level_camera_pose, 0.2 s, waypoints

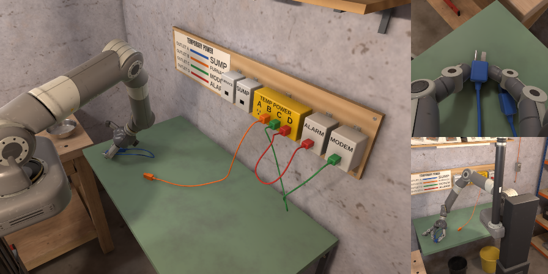R -449 859 1139, -65 74 13, 15 -4 99, 22, tips 0 -24 176, 30 122 159, 0 21 179, -30 125 157. Camera 887, 0 57 83, 100 1 0
R388715535435574513515496599022t500500500i500500500m500500500r500500500

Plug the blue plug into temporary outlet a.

R389707534435575514516495599004t500521491i500494505m500468484r500493506
